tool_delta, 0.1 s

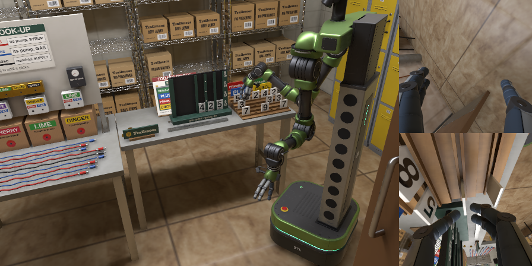R 242 906 2063, -40 90 -18, 31 -4 -95, 18, tips 0 -18 146, 12 17 147, -12 17 146. L 252 1067 1221, -38 81 -45, 52 59 62, 126, tips 0 75 145, 12 -74 147, -12 -74 147. Base. Camera 1760, -3 49 87, 100 6 0

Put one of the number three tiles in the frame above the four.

R501500504500500500501t500500500i500501500m500500500 L500500500 B500500500
